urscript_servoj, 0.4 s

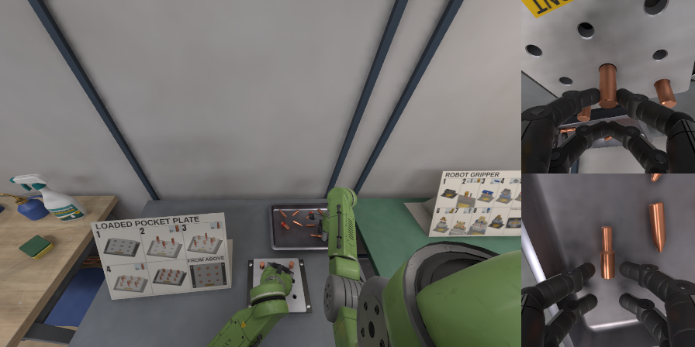R joints 30 -19 67 50 42 -122 37, 430 -402 26, 0 0 -100, 91 -42 0, 23, tips 18 -20 147, 18 19 147, -18 19 147, -18 -20 147. L joints -64 -21 30 104 14 -98 -35, 326 -151 71, 46 -33 -82, 60 80 2, 12, tips 19 13 146, 18 -14 146, -18 -5 145, -18 5 145. Torso joints 787. Base. Camera 112 -24 779, 70 -19 -68, -27 -96 0
servoj([0.5269, -0.3237, 1.1716, 0.8682, 0.7301, -2.1231, 0.6383]) # right
rq_move(209) # right
set_thumb([0.018, -0.020, 0.147]) # right
set_index([0.018, 0.019, 0.147]) # right
set_middle([-0.018, 0.019, 0.147]) # right
set_ring([-0.018, -0.020, 0.147]) # right
servoj([-1.1209, -0.3701, 0.5177, 1.8149, 0.2422, -1.7135, -0.6178]) # left
rq_move(231) # left
set_thumb([0.019, 0.013, 0.146]) # left
set_index([0.018, -0.014, 0.146]) # left
set_middle([-0.018, -0.005, 0.145]) # left
set_ring([-0.018, 0.005, 0.145]) # left
set_torso([0.787])
set_base([0.000, 0.000, 0.0000])

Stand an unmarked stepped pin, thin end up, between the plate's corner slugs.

servoj([0.5272, -0.3140, 1.1418, 0.8658, 0.7089, -2.0872, 0.6170]) # right
rq_move(232) # right
set_thumb([0.018, -0.014, 0.147]) # right
set_index([0.018, 0.014, 0.147]) # right
set_middle([-0.018, 0.014, 0.147]) # right
set_ring([-0.018, -0.014, 0.147]) # right
servoj([-1.1206, -0.3672, 0.5013, 1.8000, 0.2259, -1.6781, -0.6259]) # left
rq_move(255) # left
set_thumb([0.018, -0.006, 0.137]) # left
set_index([0.018, 0.014, 0.132]) # left
set_middle([-0.018, 0.021, 0.130]) # left
set_ring([-0.018, -0.020, 0.130]) # left
